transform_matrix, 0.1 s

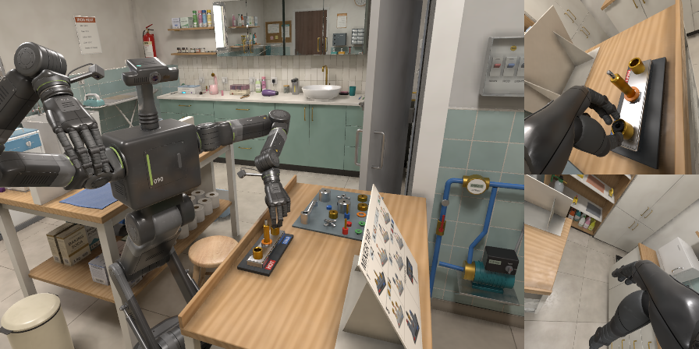R 368 -342 465, 0 0 -100, 100 0 0, 96, tips 15 -12 123, 21 106 124, 4 106 125, -13 107 122, -28 104 102. L 370 216 78, 9 -3 -100, -85 52 -9, 19, tips 15 -30 124, 24 -64 126, 6 -64 125, -10 -41 63, -22 -39 57. Base. Camera 1116 -592 703, -65 66 -37, 72 69 -4
right matrix: -0.001 1.000 -0.001 0.368 1.000 0.001 0.001 -0.342 0.001 -0.001 -1.000 0.465; gripper: 0.096; thumb: 0.015 -0.012 0.123; index: 0.021 0.106 0.124; middle: 0.004 0.106 0.125; ring: -0.013 0.107 0.122; little: -0.028 0.104 0.102
left matrix: -0.520 -0.850 0.085 0.370 -0.854 0.520 -0.027 0.216 -0.021 -0.087 -0.996 0.078; gripper: 0.019; thumb: 0.015 -0.030 0.124; index: 0.024 -0.064 0.126; middle: 0.006 -0.064 0.125; ring: -0.010 -0.041 0.063; little: -0.022 -0.039 0.057
base: 0.000 0.000 0.000

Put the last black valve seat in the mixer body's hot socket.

right matrix: -0.001 1.000 -0.001 0.367 1.000 0.001 0.000 -0.342 0.000 -0.001 -1.000 0.465
left matrix: -0.520 -0.850 0.086 0.370 -0.854 0.520 -0.028 0.216 -0.021 -0.088 -0.996 0.083; gripper: 0.030; thumb: 0.015 -0.023 0.124; index: 0.024 -0.071 0.126; middle: 0.006 -0.072 0.125; ring: -0.010 -0.040 0.064; little: -0.021 -0.040 0.057
